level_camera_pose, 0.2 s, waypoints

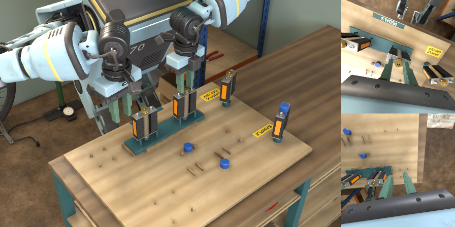R -125 704 851, 0 100 0, -69 0 -72, 28. L 41 765 1055, 0 100 0, 70 0 71, 28. Base. Camera 1762, 0 64 77, 100 0 0
R469676463500600500431500428028 L510691514500600500570500571028 B500500500

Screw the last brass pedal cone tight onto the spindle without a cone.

L510691514500600500528500596028
